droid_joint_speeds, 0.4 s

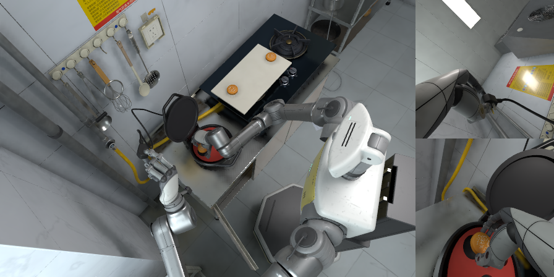R joints 35 24 -50 106 7 -96 73, 629 -99 655, -1 -1 -100, 97 -24 -1, 47, tips 13 18 134, 26 81 135, 6 82 135, -11 45 64. L joints 56 75 -47 113 -85 -45 131, 618 189 1225, 90 -29 33, 42 32 -85, 3, tips 18 -43 131, 17 -76 134, 7 -49 68, -11 -46 60. Torso joints 742. Base. Camera 268 370 1953, 24 -36 -90, -93 -36 -11

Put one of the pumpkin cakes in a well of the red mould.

[0.00, -0.01, -0.01, -0.01, -0.01, 0.00, 0.01, 0.69, 0.001, -0.001, 0.000, -0.001, -0.004, -0.001, 0.000, 0.000, 0.000, 0.000, 0.000, 0.000, 0.00, 0.00, 0.00, 0.00, 0.00, 0.00, 0.00, 1.00, 0.000, 0.000, 0.000, 0.000, 0.000, 0.000, 0.000, 0.000, 0.000, 0.000, 0.000, 0.000, 0.000, 0.000, 0.000, 0.000]
